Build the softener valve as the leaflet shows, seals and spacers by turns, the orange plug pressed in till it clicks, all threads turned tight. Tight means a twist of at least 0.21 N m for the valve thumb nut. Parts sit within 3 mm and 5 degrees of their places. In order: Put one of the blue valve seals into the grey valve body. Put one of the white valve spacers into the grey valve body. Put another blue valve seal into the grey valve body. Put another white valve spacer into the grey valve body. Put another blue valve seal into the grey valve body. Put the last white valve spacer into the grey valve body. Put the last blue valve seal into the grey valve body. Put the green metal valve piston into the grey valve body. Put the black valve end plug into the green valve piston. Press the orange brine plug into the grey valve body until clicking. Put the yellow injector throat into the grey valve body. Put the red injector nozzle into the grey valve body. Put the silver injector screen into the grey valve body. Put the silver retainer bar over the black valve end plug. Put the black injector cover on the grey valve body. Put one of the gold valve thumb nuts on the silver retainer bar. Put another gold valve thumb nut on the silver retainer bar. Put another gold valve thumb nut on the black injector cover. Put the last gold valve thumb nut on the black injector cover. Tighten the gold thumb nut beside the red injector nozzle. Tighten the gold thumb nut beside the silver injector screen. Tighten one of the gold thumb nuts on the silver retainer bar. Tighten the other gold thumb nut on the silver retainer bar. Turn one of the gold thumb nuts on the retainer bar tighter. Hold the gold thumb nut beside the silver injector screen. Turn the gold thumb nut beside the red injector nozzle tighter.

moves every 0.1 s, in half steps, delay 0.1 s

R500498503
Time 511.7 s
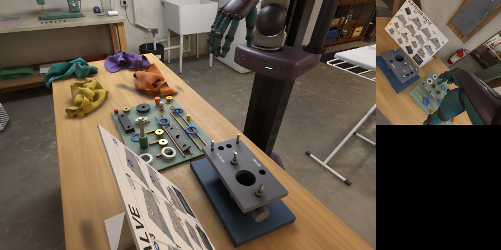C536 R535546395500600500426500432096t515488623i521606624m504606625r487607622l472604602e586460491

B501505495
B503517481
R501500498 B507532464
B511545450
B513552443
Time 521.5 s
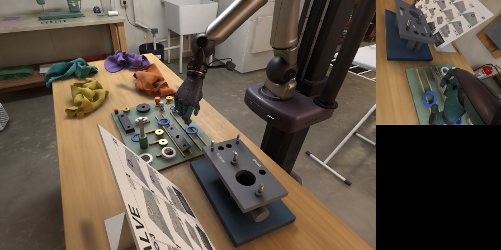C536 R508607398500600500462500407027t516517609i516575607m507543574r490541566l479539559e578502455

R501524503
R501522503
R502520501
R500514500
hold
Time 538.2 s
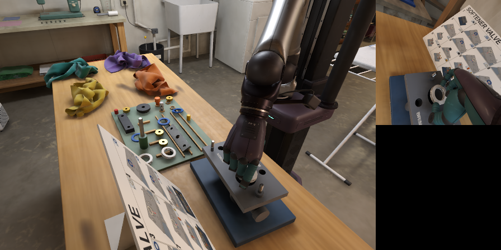C536 R537598331500600500463500407025t516520606i516575607m506544564r490541558l478541553e578507431

R498512504496500498500
R498514504
R501510503
hold
hold
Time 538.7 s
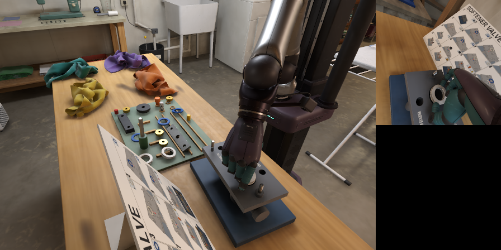C536 R537600332501600499463499407025t516520606i516575607m506544564r490541558l478541553e576508431

hold
R501496503
hold
hold
R502500501
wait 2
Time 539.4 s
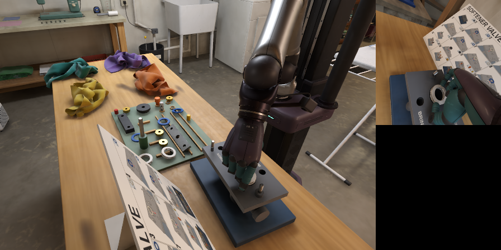C536 R537600331501600499463499407025t516520606i516575607m506544564r490541558l478541553e576508431

hold
Rt500502500i500498499
Rt499500500i500499500
Rt499498500i500502500
Ri500502500
hold
Rt501499500
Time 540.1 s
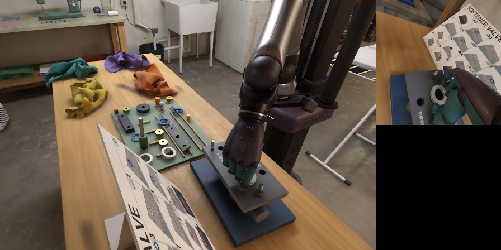C536 R537600331501600499463499407027t516518606i516576607m506544564r490541558l478541553e576508431

Rt501499501
hold
Rt501498501
Rt500498500
hold
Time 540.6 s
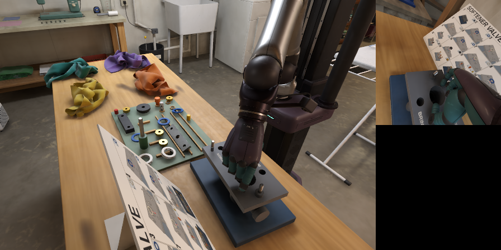C536 R537600331501600499463499407028t516518607i516577607m506544564r490541558l478541553e576508431

Rt500498500
R500486504
R499460506
R486440524500502500500t501500500m500500502r500500501l500500501
R467438553500504500500t500501500i500501500m500499505r500498503l500499504
R445456582500506500500m500500506r501497504
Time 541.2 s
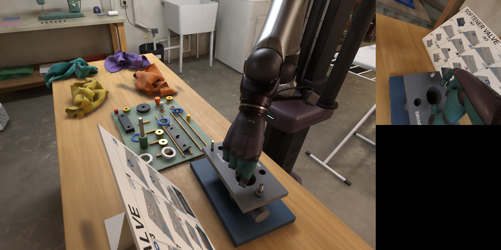C536 R536595332501600499463499407030t516516607i516577607m506544564r490541558l478541553e578507433

R434482599500506500500m500500506r500499505l500500503
R430500606500506500500m500500505l500500502
R430512608500506500500t500499500r500501503
R429514610500506500500m500500502l501500501
R427514609502506501500m500500501r500500502l501500501
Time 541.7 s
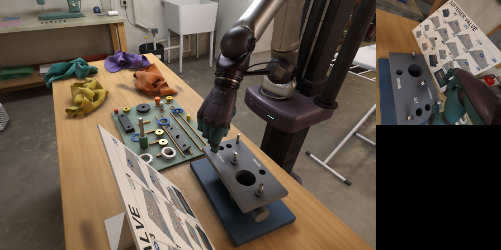C536 R524590350501600499459499409029t516517607i516578607m506544573r490540564l478540557e578503445

R426512610502506501500
R429512610502506501500l500499501
R429514610500506500500
R429514610500506500500
R429514610500506500500r500501500e484502514
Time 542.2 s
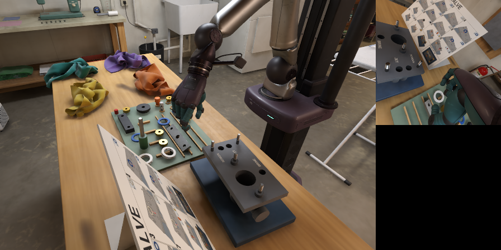C536 R506594377500600499454499411030t516516607i516578607m506544574r490540566l478539559e577503453

R429514610502506501500
R428518607502506501500
R429526605502508501500
R440542593
R456562569500506500500
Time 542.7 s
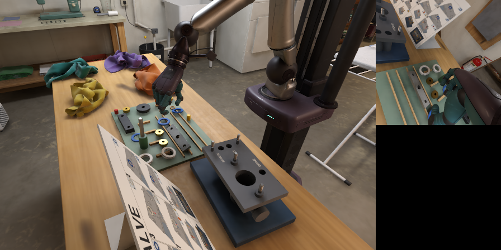C536 R491597398500600500450500413030t516516607i516578607m506544574r490540566l478539559e571504456

R474572543500506500500
R489570521
R498552508
R502528501
hold
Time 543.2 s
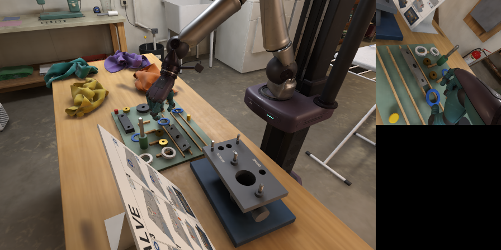C536 R483612410501600500447500415030t516516607i516578607m506544574r490540566l478539559e561507458

R502500501
hold
hold
R502512501
R502524501
R502530501
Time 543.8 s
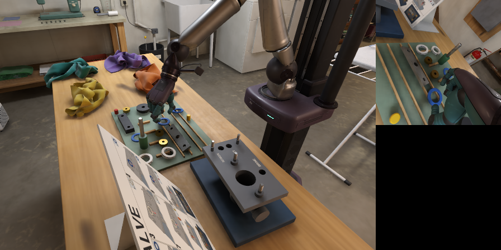C536 R483614410500600500447500415030t516516607i516578607m506544574r490540566l478539559e560508458

R502524501
R502516501
hold
hold
hold
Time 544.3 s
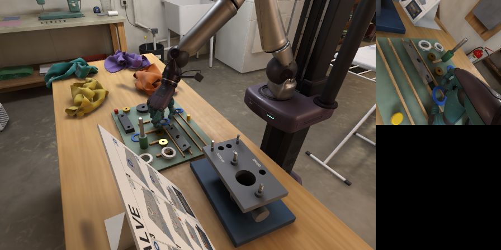C536 R483619410501600500447500415030t516516607i516578607m506544574r490540566l478539559e557509459

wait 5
Rt500505499i500495500
hold
hold
Rt501500500i500500501
Rt500501500i500498500m500500499r500500499
Rt500503500i500496499m500500497r500500497l501500497
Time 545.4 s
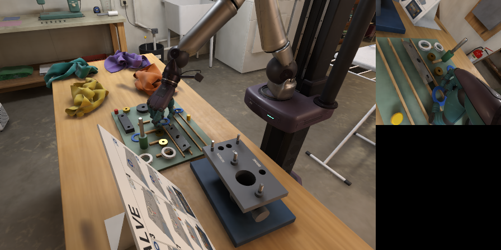C536 R483619410500600500447500415025t516519606i516574608m506544574r490540566l478539559e557509459

hold
Ri500496499m500500497r500500497
Rt501504499m500500497r500500497l501501498
Rm500500497l500501498
Rt500504499m500500497r500500497l500500498
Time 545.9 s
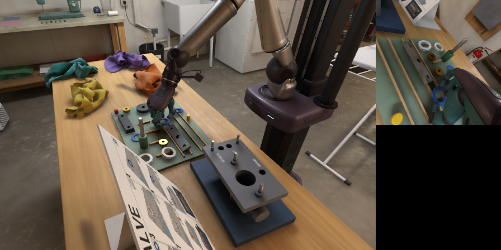C536 R483619410500600500447500415024t516520606i517573607m506544570r490540562l479539556e557509459

Ri501496499m500500497l500500498
R504490496
R510472489m500501498r500501498l500501499
R522454471
R539444446
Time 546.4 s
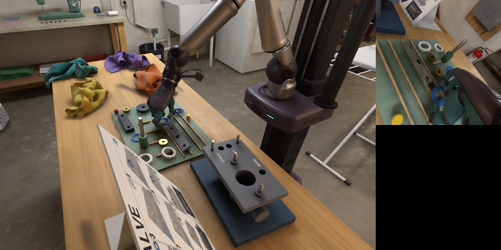C536 R484617409500600500447500415023t516520606i517573608m506544566r490540559l479540553e558509459

R555444423498498499500m500500499r500501499l500501499
R564446409
R569450405
R570452401498500499500
R570452401497500496500
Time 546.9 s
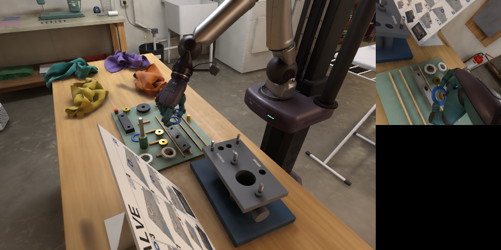C536 R495606393501600499447500415024t516520606i517573608m506545564r490542557l478542552e570504454

R569450403
R569450405496500498500
R569450403
R569450403496500498500
R569450403
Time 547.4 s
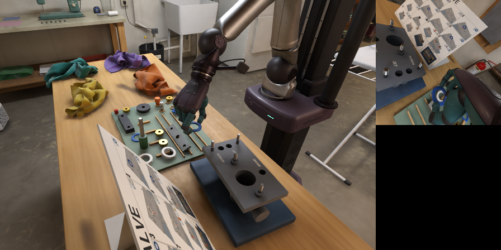C536 R509596372502600498447499415024t516520606i517573608m506545564r490542557l478542552e579502449

R571450404
R569450403498500499500
R569450403496500498500
R569452405
R567472408
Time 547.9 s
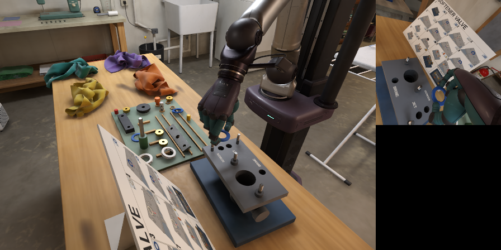C536 R526584348503600497447499415024t516520606i517573608m506545564r490542557l478542552e583503444

R562508417499500497500
R547548439497500496500
R526574466
R511580488
R503570499
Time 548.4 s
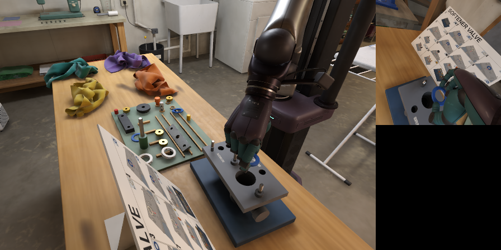C536 R538588331505600495447499415024t516520606i517573608m506545564r490542557l478542552e582505434

R501548503
R502526505
hold
R501500503
hold
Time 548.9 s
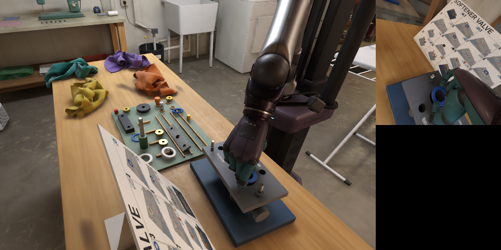C536 R538598331505600495447498415024t516520606i517573608m506545564r490542557l478542552e580507430

hold
R501502503500500496500
R499506502500500491500
R498508504500500491500
R498506504
hold
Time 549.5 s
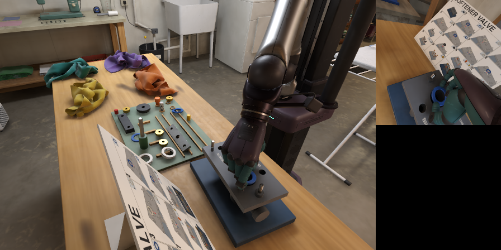C536 R538599331509599495447501415024t516520606i517573608m506545564r490542557l478542552e578508430

R501500503
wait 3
R501496503
hold
R501500503
hold
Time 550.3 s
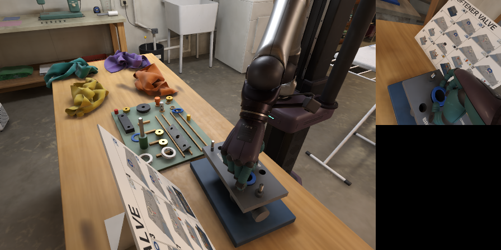C536 R538600331510599495447501415024t516520606i517573608m506545564r490542557l478542552e578508430

hold
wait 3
R502500505
hold
hold
hold
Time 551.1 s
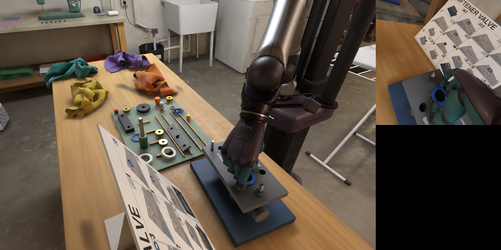C536 R538600331510599495447501415024t516520606i517573607m506545564r490542557l478542552e578508430

Rt501502500i500497499
Rt500501500i500499500
Rt500499500i500501500
Rt499497500i500503500
Rt499496500i500504500
hold
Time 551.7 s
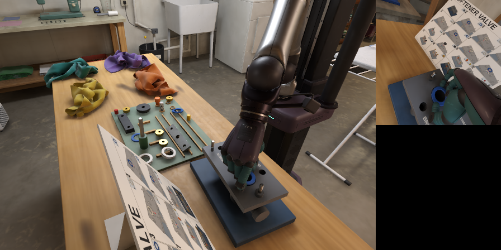C536 R538600331510599495447501415025t516519606i517574607m506545564r490542557l478542552e578508430

hold
Rt500497500
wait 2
R499474506t500497500
R493448514
R474436543501492507500t500499500m500500502r500499502l500499501
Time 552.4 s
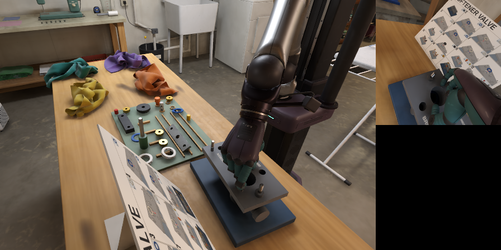C536 R538599331510599496447502415030t516516607i517577607m506545564r490542557l478542552e578507430

R455450576503482513500t500501500i499500500m500499505r500500503l500500503
R438478601503474515500m500500506r500499503l501498505
R430500608505472516500m500500506l500499503
R421516603504472518500m500500505r500500502
R412520594504472518500r500500502l500500502
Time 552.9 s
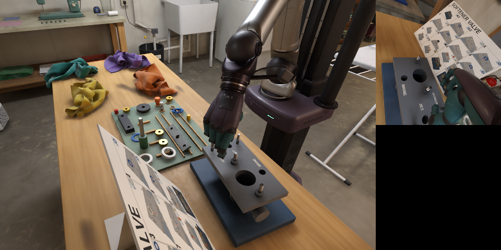C536 R526591349501600498461499408030t515516607i516577607m506544571r490541561l478540556e578504443

R400522582504472518500
R393524574505470516500r500500502e445514515
R388532562504470518500r500500502l500500501e432522510
R392542553504472518500
R412560541504472518500r500500502l501500501
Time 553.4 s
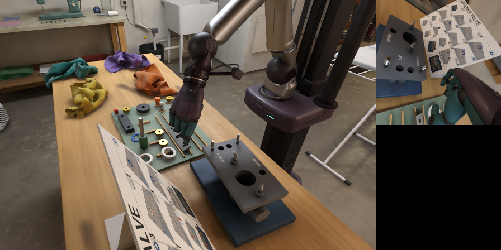C536 R502598366487599501482498402030t515516607i516577607m506544574r490541564l478540558e568506449

R435572530504474518500
R464574518503482513500
R485564508l500499501
R498540504
R502518501
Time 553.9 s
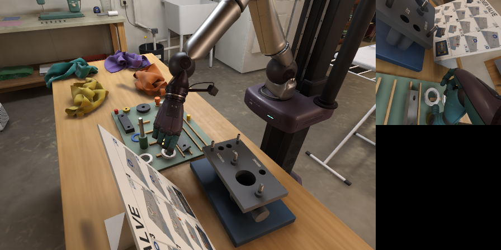C536 R491611370478598501496500400030t515516607i516577607m506544574r490541565l479539559e552513450

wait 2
R501498503
R501500503
R497512501499500502500
R494524499500500504500
R493532501
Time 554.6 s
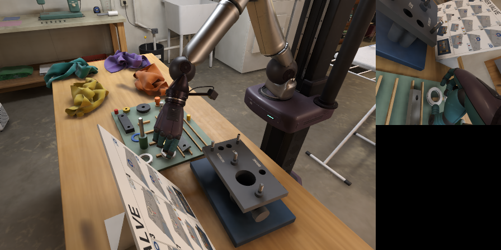C536 R490615370477597500496499400030t515516607i516577607m506544574r490541566l479539560e551514450

R495528502
R496516503
R499506502
hold
hold
